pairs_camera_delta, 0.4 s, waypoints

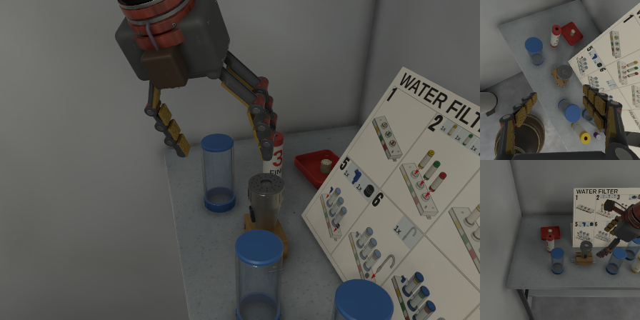R -21 -21 495, 28 64 72, 95 -5 -32, 100. Camera 474, -1 -85 -53

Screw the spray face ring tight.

position x=+0 y=+1 z=+0 rotation rx=-0.3 ry=-0.2 rz=+0.3
